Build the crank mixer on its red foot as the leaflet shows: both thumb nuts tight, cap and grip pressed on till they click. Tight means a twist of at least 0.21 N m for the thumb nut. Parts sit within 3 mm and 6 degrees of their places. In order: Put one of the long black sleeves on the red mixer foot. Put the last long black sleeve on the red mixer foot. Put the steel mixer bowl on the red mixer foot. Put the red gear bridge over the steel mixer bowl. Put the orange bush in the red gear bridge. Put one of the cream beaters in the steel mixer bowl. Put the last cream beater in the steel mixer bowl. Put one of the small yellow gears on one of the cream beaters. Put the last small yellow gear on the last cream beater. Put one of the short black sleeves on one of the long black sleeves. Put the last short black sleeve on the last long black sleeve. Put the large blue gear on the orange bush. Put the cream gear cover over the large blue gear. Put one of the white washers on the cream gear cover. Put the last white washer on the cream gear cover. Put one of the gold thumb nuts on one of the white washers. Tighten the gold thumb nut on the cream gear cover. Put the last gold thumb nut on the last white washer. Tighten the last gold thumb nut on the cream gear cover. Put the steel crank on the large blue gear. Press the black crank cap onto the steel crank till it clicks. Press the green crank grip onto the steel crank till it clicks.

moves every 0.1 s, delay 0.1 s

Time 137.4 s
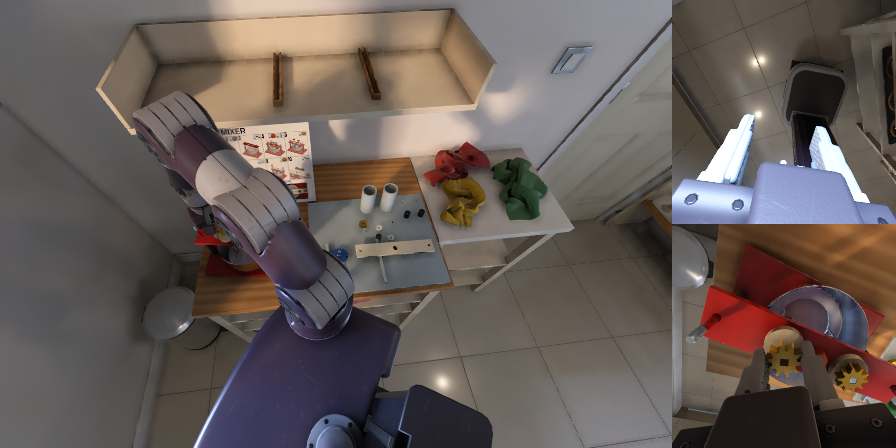C558 R418681357501600499584500555035e447566331 L404651208500600500540500592060e441535203 E433558

R501504499
R501504500
R501504500
R501504499
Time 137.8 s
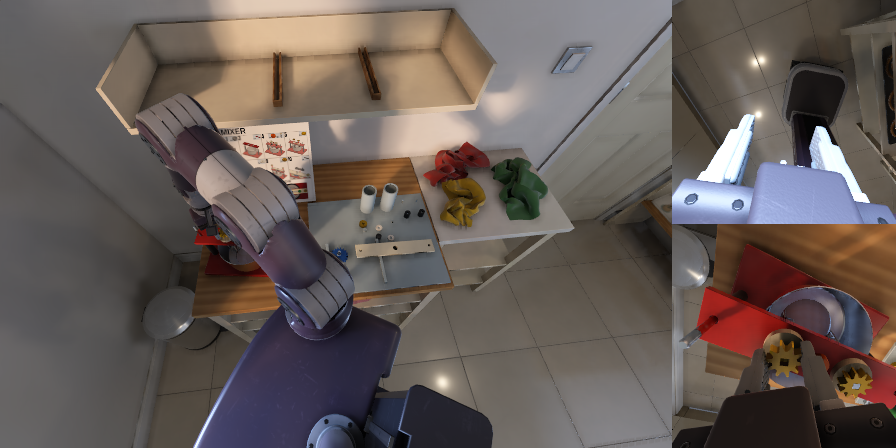C558 R419683357500600499584500555035e446567332 L404651208500600500540500592060e441535203 E433558

R501504499
hold
hold
hold
R501500499500500500514
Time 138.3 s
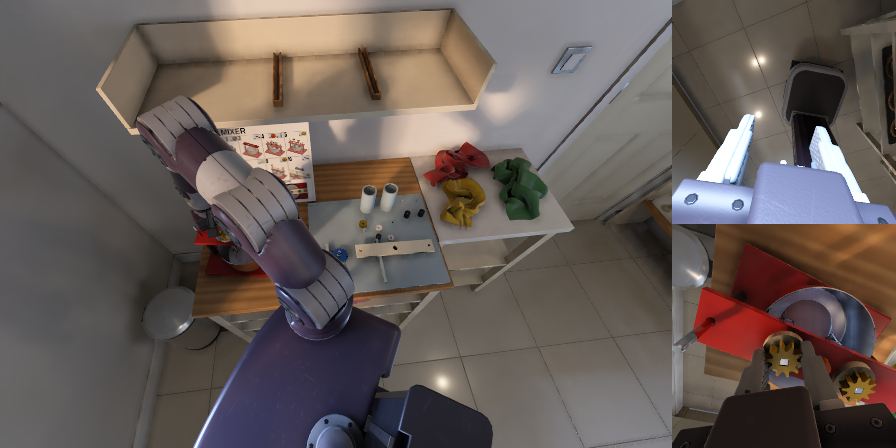C558 R418684357500600499584500555035e446568332 L404651208500600500540500592060e440535203 E433558

hold
hold
hold
R501495500
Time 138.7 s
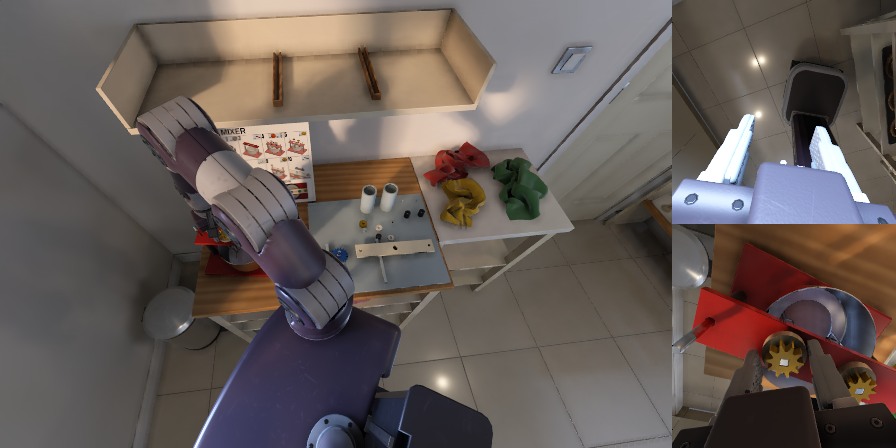C558 R419684357500600499584500555049e446568332 L404651208500600500540500592060e441535203 E433558

R501486500
R504476500
R511470502500501500500
R521471505500502499500
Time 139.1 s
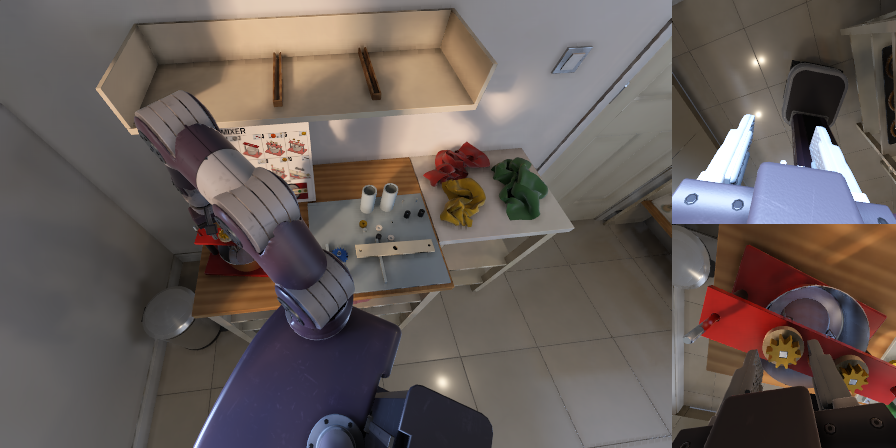C558 R420677357500600499584500555049e450561330 L404651208500600500540500592060e441535203 E433558

R533483508500504499500
R543495511500505500500
R548505512500506500500
R551511513500506499485
